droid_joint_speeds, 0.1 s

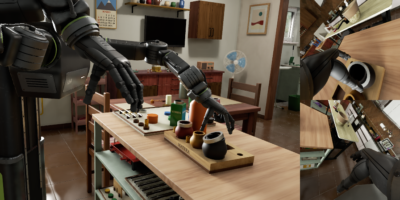R joints 67 113 -52 132 87 -66 37, 361 -422 318, 0 0 -100, 98 -18 0, 81, tips 13 -10 103, 18 89 104, 3 90 105, -11 90 102, -24 88 86. L joints 88 20 -104 84 51 -61 75, 619 27 136, 2 1 -100, -100 7 -2, 81, tips 13 10 104, 20 -87 105, 5 -89 105, -8 -34 55, -18 -33 50. Torso joints 798. Base. Camera 479 -873 426, -11 97 -21, 99 12 4

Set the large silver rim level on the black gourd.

[0.00, 0.00, 0.00, 0.00, 0.00, 0.00, 0.00, 0.00, 0.000, 0.000, 0.000, 0.000, 0.000, 0.000, 0.000, 0.000, 0.000, 0.000, 0.000, 0.000, 0.000, 0.000, 0.000, -0.09, 0.06, -0.11, 0.42, -0.95, -0.26, 0.74, 0.00, 0.000, 0.000, 0.000, 0.000, 0.000, 0.000, 0.000, 0.000, 0.000, 0.000, 0.000, 0.000, 0.000, 0.000, 0.000, 0.000, 0.000, 0.000, 0.00]
